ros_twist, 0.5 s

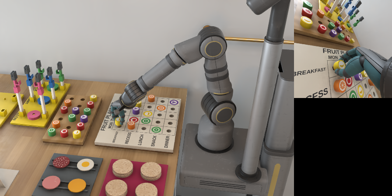R 437 -14 52, 0 0 -100, 70 -71 0, 23, tips 13 21 104, 20 57 105, 5 57 105. Base. Camera 122 1179 984, 14 -82 -56, -99 -16 -1

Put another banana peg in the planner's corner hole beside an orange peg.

twist: {linear: {x: 0.001, y: -0.001, z: -0.022}, angular: {x: 0.00, y: 0.00, z: 0.00}}
gripper: {position: 0.008}
thumb: {thumb_x: -0.002, thumb_y: -0.007, thumb_z: 0.002}
index: {index_x: 0.002, index_y: 0.005, index_z: 0.000}
middle: {middle_x: 0.000, middle_y: 0.004, middle_z: 0.002}
cmd_vel: {linear: {x: 0.000, y: 0.000}, angular: {z: 0.000}}
